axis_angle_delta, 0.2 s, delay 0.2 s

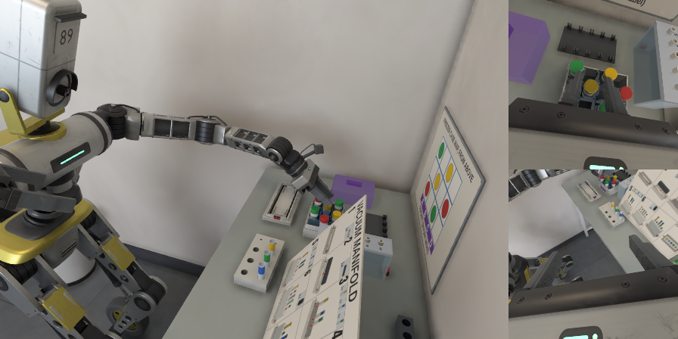R 334 -235 366, 35 72 -60, 92 -38 7, 110. L 727 305 95, 77 0 -63, 0 -100 0, 33. Base. Camera 760 -525 658, -27 82 -51, 94 33 3

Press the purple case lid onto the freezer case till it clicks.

right position: 0.0 0.0 0.0
left position: -5.8 4.6 3.0; rotation: -0.09 0.98 -0.19 2.2; gripper: 4.0
base: 0.0 0.0 0.0
